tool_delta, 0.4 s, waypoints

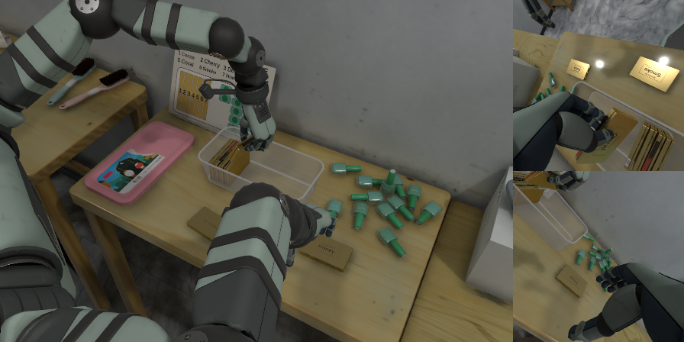R 76 635 456, 3 100 2, 61 -3 79, 72, tips 12 -3 104, 17 81 105, 3 82 105, -11 82 102. L -25 642 723, -31 89 34, -62 -45 64, 7, tips 13 -30 104, 19 -49 106, 3 -50 105, -11 -49 103. Base. Camera 795, -1 71 70, 100 1 0

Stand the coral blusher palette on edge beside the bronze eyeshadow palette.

R500500500500500500501t500500500i500500500m500499500r500500500 L486508506503514482493t501476489i499514495m501505498r501505498 B500500500
